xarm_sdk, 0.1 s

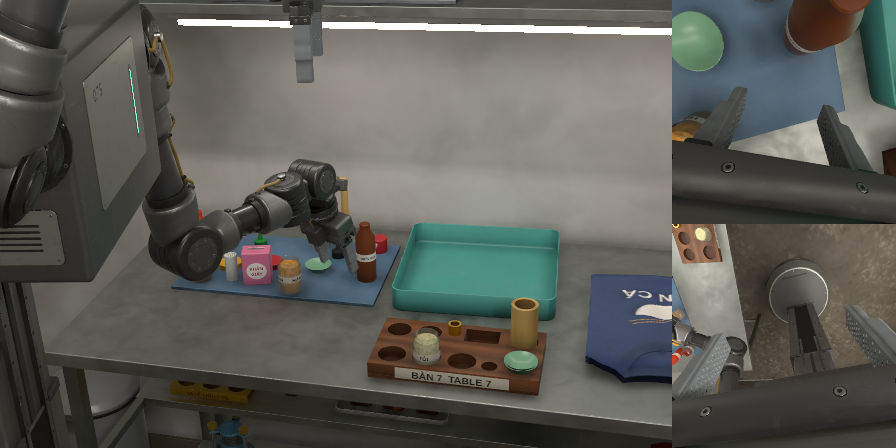R 385 33 656, 0 0 -100, 0 -100 0, 110. L 352 593 78, 19 22 -96, 79 -62 1, 68. Base. Camera 531 -1203 1004, -9 90 -42, 100 8 -5
right.set_servo_cartesian([385.2, 32.6, 656.5, 180.0, 0.0, 0.0])
right.set_gripper_position(850)
left.set_servo_cartesian([351.7, 593.3, 77.8, 179.3, -16.7, 52.0])
left.set_gripper_position(525)
base.move(0.0, 0.0, 0.0)

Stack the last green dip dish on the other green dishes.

right.set_servo_cartesian([384.9, 32.7, 656.6, 180.0, 0.0, 0.0])
left.set_servo_cartesian([322.2, 640.0, 71.5, 179.7, -16.2, 57.2])
base.move(0.2, 0.0, 0.0)
